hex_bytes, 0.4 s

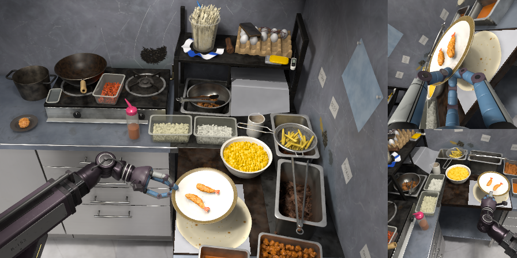R -43 974 800, 95 26 -19, -25 97 5, 0, tips 0 -8 145, 3 6 144, -7 5 144. Camera 1104, 2 66 75, 100 -3 0

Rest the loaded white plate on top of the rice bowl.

7518128537BA854684C10800800800800800800800800800
